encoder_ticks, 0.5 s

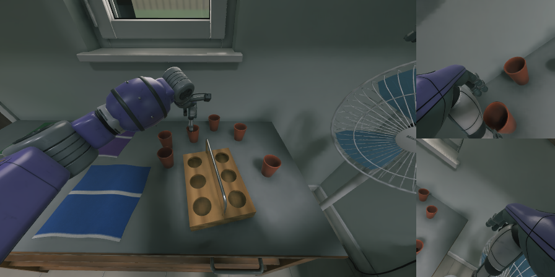R joints 37 120 24 98 114 -77 19, 444 -376 1222, 0 0 -100, 100 0 0, 96, tips 15 -12 123, 21 106 124, 4 106 125, -13 107 122. L joints 105 22 -68 78 43 -78 50, 674 67 908, 0 0 -100, -100 1 0, 78, tips 15 0 125, 23 -94 125, 6 -93 125, -10 -40 66. Torso joints 363. Base. Head 0 42. Camera 189 0 1248, 74 0 -67, 0 -100 0
2474,3413,2317,3159,3349,1172,2262,96,15,-12,123,21,106,124,4,106,125,-13,107,122,3244,2300,1276,2932,2540,1164,2621,78,15,0,125,23,-94,125,6,-93,125,-10,-40,66,363,0,0,2048,2049,2527

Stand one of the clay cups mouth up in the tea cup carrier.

2474,3412,2317,3159,3349,1171,2262,96,15,-12,123,21,106,124,4,106,125,-13,107,122,3219,2298,1270,2925,2521,1188,2626,78,15,0,124,23,-94,125,6,-93,125,-10,-40,67,363,0,0,2048,2049,2527
